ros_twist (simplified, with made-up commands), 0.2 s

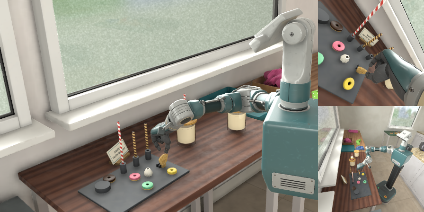R 549 -221 92, 1 -18 -98, 97 -25 5, 9, tips 15 30 124, 16 63 125, 6 44 74, -10 40 66, -22 39 60. Base. Camera -36 1010 816, 40 -84 -37, -91 -41 -6

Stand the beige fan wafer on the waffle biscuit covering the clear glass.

twist: {linear: {x: 0.001, y: 0.001, z: -0.028}, angular: {x: 0.00, y: 0.00, z: 0.00}}
gripper: {position: 0.009}
thumb: {thumb_x: 0.000, thumb_y: 0.000, thumb_z: 0.000}
index: {index_x: 0.000, index_y: 0.000, index_z: 0.000}
middle: {middle_x: 0.000, middle_y: 0.000, middle_z: 0.000}
ring: {ring_x: 0.000, ring_y: 0.000, ring_z: 0.000}
little: {little_x: 0.000, little_y: 0.000, little_z: 0.000}
cmd_vel: {linear: {x: 0.000, y: 0.000}, angular: {z: 0.00}}
